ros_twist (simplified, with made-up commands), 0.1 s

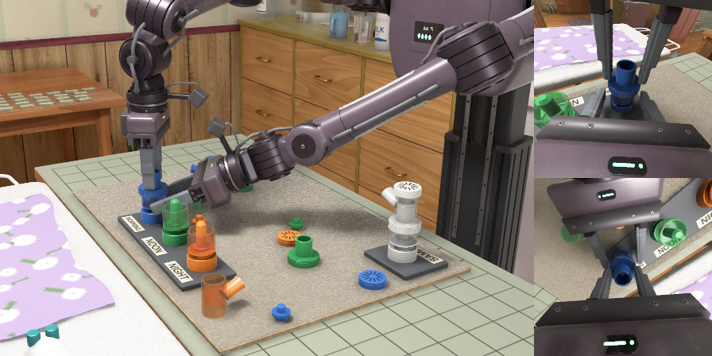R 645 -261 957, 0 0 -100, 79 61 0, 39. L 636 -251 914, 61 -69 -39, -75 -66 1, 58. Base. Camera 1348 631 1371, -70 -62 -35, -67 74 1

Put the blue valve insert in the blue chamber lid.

right_twist: {linear: {x: 0.000, y: -0.002, z: 0.092}, angular: {x: 0.00, y: 0.00, z: 0.00}}
right_gripper: {position: 0.039}
left_twist: {linear: {x: -0.054, y: 0.069, z: 0.022}, angular: {x: 0.00, y: 0.00, z: 0.00}}
left_gripper: {position: 0.058}
cmd_vel: {linear: {x: 0.000, y: 0.000}, angular: {z: 0.00}}
